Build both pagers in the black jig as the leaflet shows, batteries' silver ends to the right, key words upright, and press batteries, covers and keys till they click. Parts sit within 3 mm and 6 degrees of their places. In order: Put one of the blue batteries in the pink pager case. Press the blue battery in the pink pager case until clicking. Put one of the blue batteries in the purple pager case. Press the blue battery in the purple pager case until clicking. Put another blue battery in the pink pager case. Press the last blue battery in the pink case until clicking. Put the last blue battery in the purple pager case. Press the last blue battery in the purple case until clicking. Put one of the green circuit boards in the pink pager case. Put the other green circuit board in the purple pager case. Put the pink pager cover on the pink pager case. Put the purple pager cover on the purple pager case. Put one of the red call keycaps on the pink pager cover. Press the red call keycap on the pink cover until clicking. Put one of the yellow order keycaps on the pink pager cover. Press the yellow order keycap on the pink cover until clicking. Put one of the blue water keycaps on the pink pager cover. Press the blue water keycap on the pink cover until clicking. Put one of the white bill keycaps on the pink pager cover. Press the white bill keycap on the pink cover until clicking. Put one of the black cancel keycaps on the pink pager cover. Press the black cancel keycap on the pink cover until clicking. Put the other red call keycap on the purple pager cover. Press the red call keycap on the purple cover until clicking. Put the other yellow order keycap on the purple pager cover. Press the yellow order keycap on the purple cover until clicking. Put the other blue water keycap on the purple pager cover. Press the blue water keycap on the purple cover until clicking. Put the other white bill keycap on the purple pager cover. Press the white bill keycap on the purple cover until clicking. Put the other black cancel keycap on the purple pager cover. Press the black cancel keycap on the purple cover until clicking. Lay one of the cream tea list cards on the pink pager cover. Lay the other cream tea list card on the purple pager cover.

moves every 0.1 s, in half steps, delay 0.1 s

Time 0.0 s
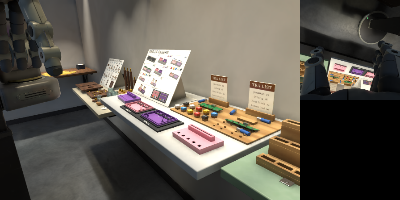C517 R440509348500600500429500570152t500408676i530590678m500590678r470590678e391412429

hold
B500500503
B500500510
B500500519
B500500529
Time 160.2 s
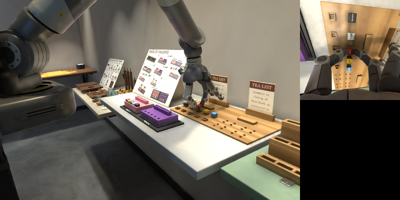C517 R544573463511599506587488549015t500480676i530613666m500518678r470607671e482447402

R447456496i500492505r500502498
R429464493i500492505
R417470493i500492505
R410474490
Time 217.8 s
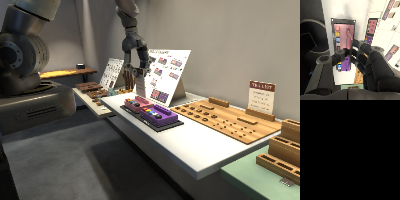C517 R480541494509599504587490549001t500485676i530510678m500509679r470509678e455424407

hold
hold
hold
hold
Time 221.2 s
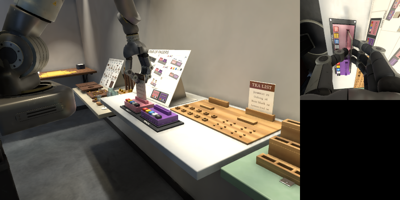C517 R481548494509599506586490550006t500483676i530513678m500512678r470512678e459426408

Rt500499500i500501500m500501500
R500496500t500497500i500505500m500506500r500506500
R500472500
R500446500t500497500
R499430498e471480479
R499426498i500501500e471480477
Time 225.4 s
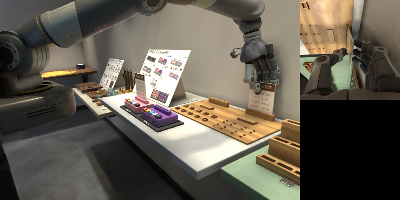C517 R598554438520598492586486549016t500479676i530518678m500518678r470518678e497472399

hold
hold
Rt500506500i500495500m500494500r500495500
hold
Ri500495500m500494500r500495500
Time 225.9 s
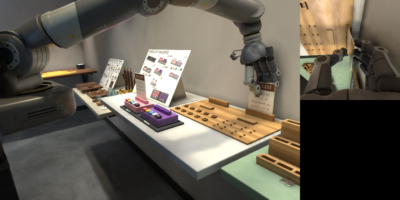C517 R598555437520598492586486549015t500480676i530518678m500518678r470518678e497472399

Rt500506500i500495500m500494500r500495500
Rt500506500i500495500m500494500r500495500
Rt500506500i500495500r500495500
Rt500501499i500498500m500498499r500498500
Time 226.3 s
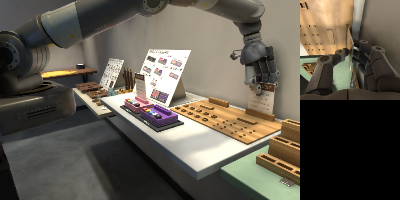C517 R598555438520598492586486549001t500486676i530512678m500511679r470512678e497472399

R500496500t500504498i500499499m500497498r500499499
R500480500
R498458501i500500499
R496446501
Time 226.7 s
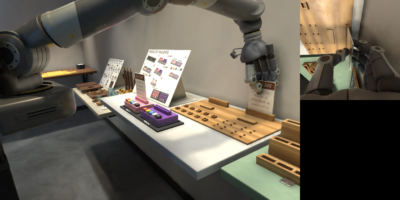C517 R598552438520598492586486549000t500487676i530510678m500510679r470511678e497472399

R492446502
R473450506
R448456508e473442470
R426462511e464430460
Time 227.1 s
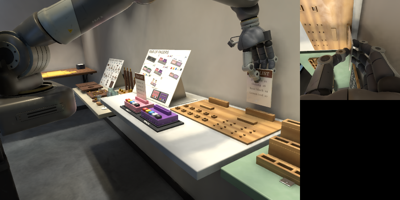C517 R594541439521597492586486549000t500487676i530511678m500510679r470511678e494464399

R414468512e456426463
R406472514e451426468
R401476516e449432473
R401476516e446436478
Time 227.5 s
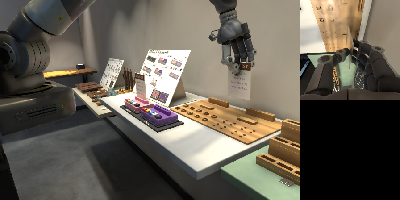C517 R575534441521597492586485549000t500487676i530511678m500510679r470511678e484448390

R401476516e443442483
R401476516e442444487
R399476516e441448492
R401476516e440450494
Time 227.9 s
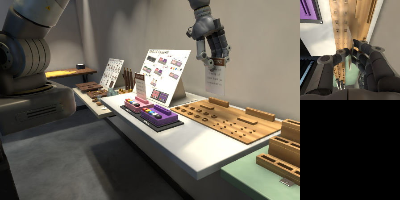C517 R553529445522597492586485549000t500487676i530511678m500510679r470511678e471434386

R401480516e437454499
R401482516e436458502
R399486518e435462504
R399494518
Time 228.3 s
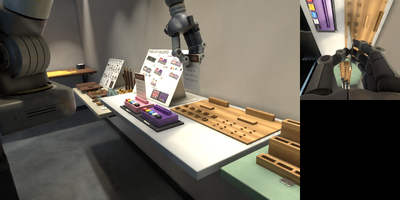C517 R531525448521597492586485549000t500487676i530511678m500510679r470511678e456424385

R401504518
R411524515
R422544512
R448556508
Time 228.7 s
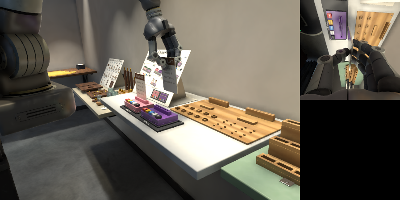C517 R510529452521597491586485549000t500487676i530511678m500510679r470511678e442416388

R473556506501502502500e527510501
R488546503
R496532499501500502500
R498516501
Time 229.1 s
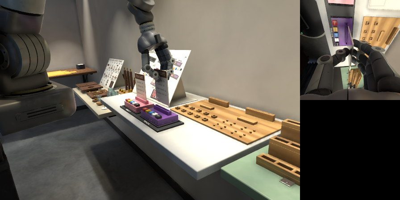C517 R504540453520598491587486548000t500487676i530511678m500510679r470511678e445417389

R500506500
hold
hold
hold
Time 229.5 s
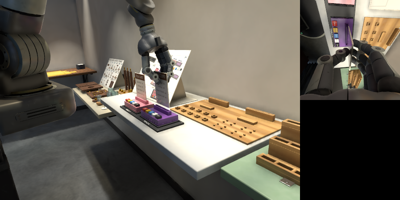C517 R504541452520598492587486548000t500487676i530511678m500510679r470511678e447418389

R500500500497498505500
R502500499494498510500
R502508499
R500516500
